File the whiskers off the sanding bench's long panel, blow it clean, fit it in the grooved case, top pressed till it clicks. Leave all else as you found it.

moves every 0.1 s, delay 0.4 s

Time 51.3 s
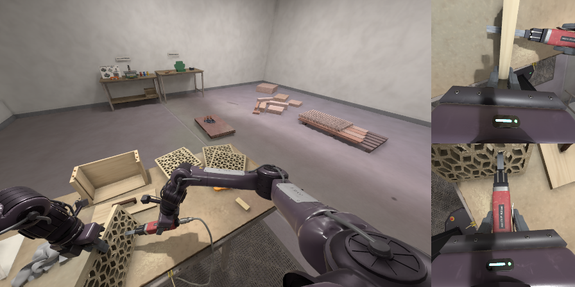C535 R443657325458590493486501599043e546594325 L405647299521598503597478513018e379552228

R501498501496502502500
R501498501497502502500
R501499501499502502500
R501499501502502502500
R501499502512499502500
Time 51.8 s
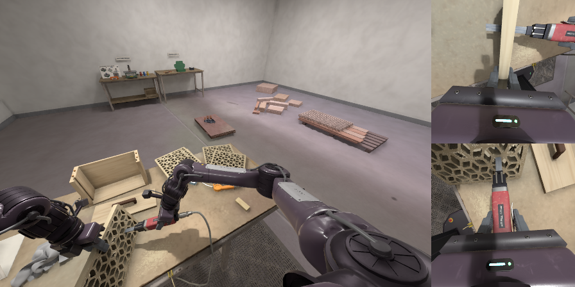C535 R442656326455589490485504599043e547594325 L405647299521598503597479513018e379552228

R501498503523497503500
R501498503527496504500
R501498503528495504500
R501498503528495505500
R500497503528495505500
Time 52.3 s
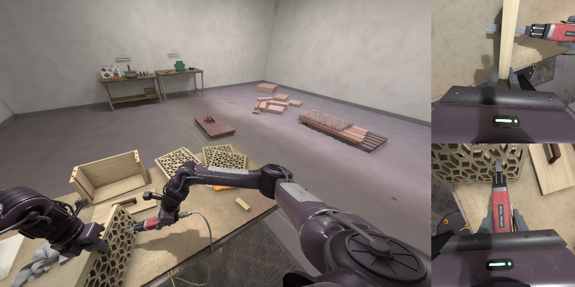C536 R442656326452588503483487598043e550594324 L405647299521598503597479513018e379552228

R499497502527495505500
R499497501527496505500e498483508
R499497501526496505500
R499496501524496505500
R501497501518498504500
